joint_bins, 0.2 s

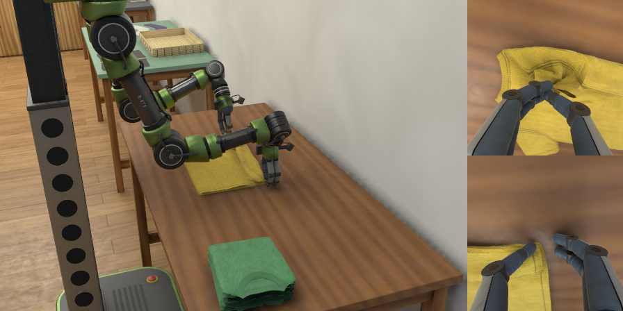R joints 5 13 88 41 -101 95, 548 -187 19, 0 0 -100, -1 -100 0, 27, tips 0 -23 146, 12 21 147, -12 21 146. L joints 0 6 107 41 -102 105, 505 148 69, 6 0 -100, 6 -100 1, 0, tips 0 -1 144, 12 3 143, -12 -6 148. Torso joints 625. Base. Camera -49 -1675 876, 27 86 -43, 95 -31 -3

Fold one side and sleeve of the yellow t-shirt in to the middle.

128 128 128 128 128 128 56 128 128 128 128 128 128 128 128 128 128 135 125 129 123 141 0 128 128 128 128 128 128 128 128 128 128 128 128 128
